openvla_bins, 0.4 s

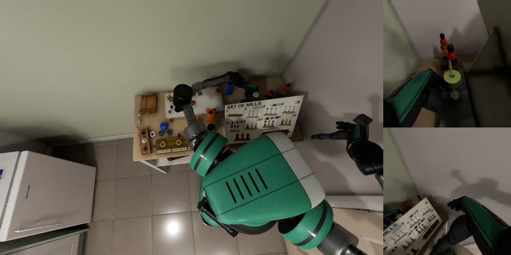R 489 12 628, -25 -10 96, 91 -37 19, 96, tips 15 -12 123, 21 106 124, 4 106 125, -13 107 122, -28 104 102. L 379 -182 1104, 25 71 66, -92 39 -7, 10, tips 15 -29 125, 15 -64 125, 6 -44 75, -10 -40 66, -21 -39 60. Base. Camera 1070, -9 -36 -93

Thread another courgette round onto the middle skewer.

128 128 128 128 128 128 255 128 128 128 128 128 128 128 128 128 128 128 128 128 128 128 119 103 89 128 128 128 28 128 128 128 128 128 128 128 128 128 128 128 128 128 128 128 128 128 128
